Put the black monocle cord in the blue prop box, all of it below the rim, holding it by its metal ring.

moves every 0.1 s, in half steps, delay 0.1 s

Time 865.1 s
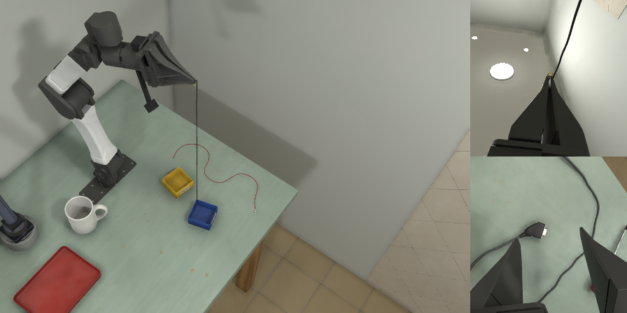C556 R389844318548582470514459410075 L499724444591484462538500592002

hold
L500508504500498502500
L501532508503494508500
L501558508506494517500
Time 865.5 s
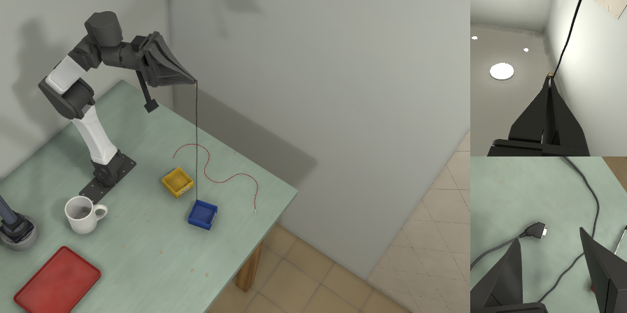C556 R389844318548582470514459410075 L499724444591484462538500592002

L501580506509496523500
L499586506509498527500
L499590506511500528500
L498592504511500528500
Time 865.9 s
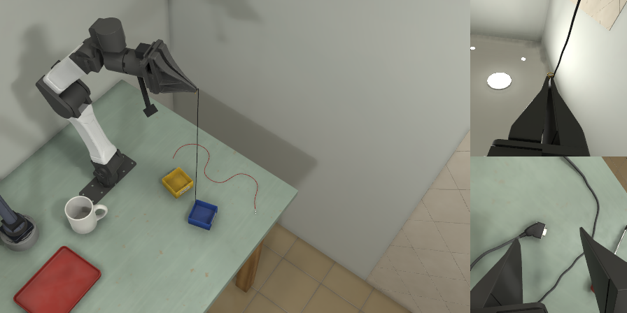C556 R389844318548582470514459410075 L499732444593492463537500593002

L498592504509502527500
L494590501509502527500
L492586501509502527500
L490586499509504525500
